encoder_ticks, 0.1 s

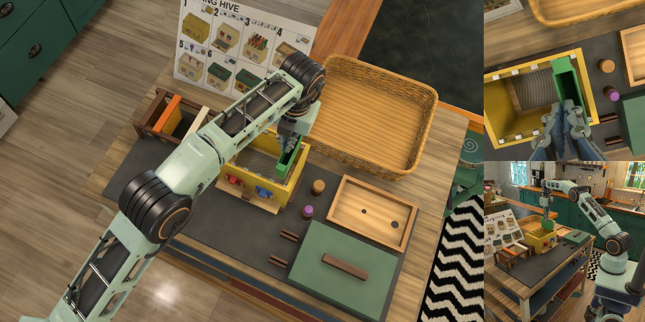R joints 29 54 -8 42 7 85 -19, 593 -348 244, 0 0 -100, -27 -96 0, 2. Torso joints 443. Base. Camera 123 -326 1131, 41 8 -91, 18 -98 0
2377,2662,1956,2521,2125,3014,1833,2,443,0,0,2048

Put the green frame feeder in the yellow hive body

2375,2667,1957,2587,2124,2940,1827,0,443,0,0,2048
